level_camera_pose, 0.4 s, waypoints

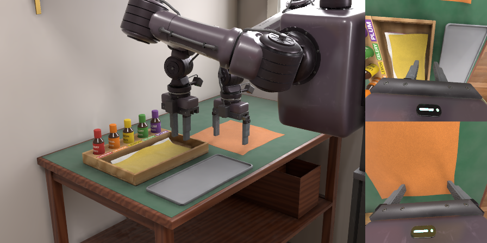R 143 568 1483, 0 100 0, 71 0 -70, 110. L -19 508 1353, 0 100 -1, 71 0 -70, 38. Base. Camera 598, -1 33 95, 100 3 0
R536642621500600500571500430110 L495627588500600499571500430038 B500500500

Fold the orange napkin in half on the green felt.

R545640635500600500571500430055 L507629604500600500572500430038
